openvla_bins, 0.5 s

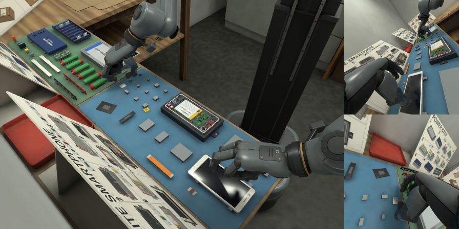R -166 -118 885, 1 67 74, -98 14 -11, 14, tips 17 25 107, 26 67 109, 6 44 75, -13 40 66. L 137 125 602, -33 58 75, 91 39 10, 60, tips 17 -8 124, 27 -84 125, 6 -85 124, -13 -41 67. Camera 604, -1 -67 -74

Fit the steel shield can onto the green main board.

128 134 134 128 129 129 38 128 128 128 128 128 128 128 128 128 128 128 128 128 128 128 128 128 128 160 128 128 128 128 128 128 128 128 128 128 128 128
